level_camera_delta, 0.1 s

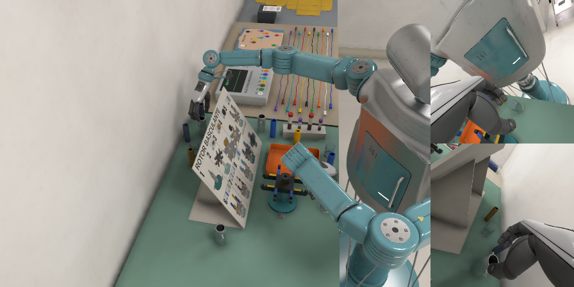R -106 911 1158, -1 100 -3, -60 -3 -80, 45, tips 15 17 124, 24 77 125, 6 77 125. L 269 869 703, 0 100 0, -80 0 -60, 41, tips 15 -19 124, 23 -74 125, 6 -75 125. Base. Camera 1020, -4 68 73, 100 6 0

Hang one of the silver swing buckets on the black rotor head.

R498506508500501500499t500500500i500500500m500500500 L500500500500500500501t500500500i500500500m500500500 B500500500
